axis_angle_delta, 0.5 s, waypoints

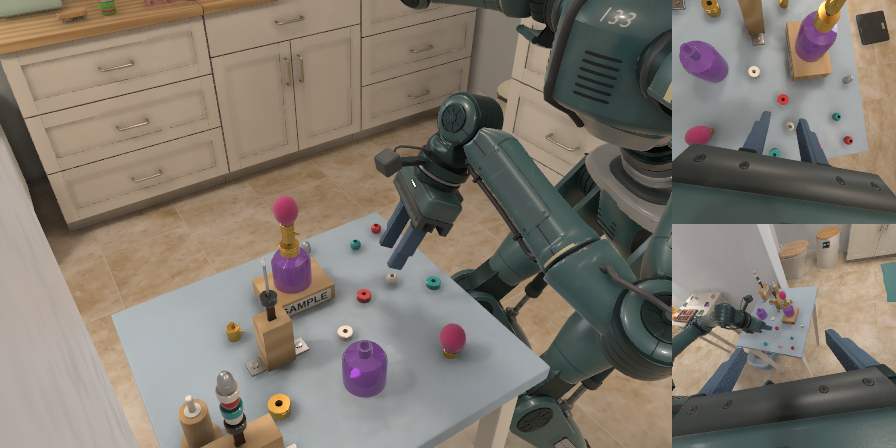R 347 -134 357, 54 64 -55, 71 -69 -12, 110. L 442 163 84, 43 1 -90, 0 -100 -1, 37. Base. Camera 606 738 590, -12 -78 -61, -99 17 -3

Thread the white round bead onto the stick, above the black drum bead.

right position: 0.0 0.0 0.0
left position: -1.6 -2.0 -2.4; rotation: -0.03 1.00 -0.04 1.3
base: 0.0 0.0 0.0
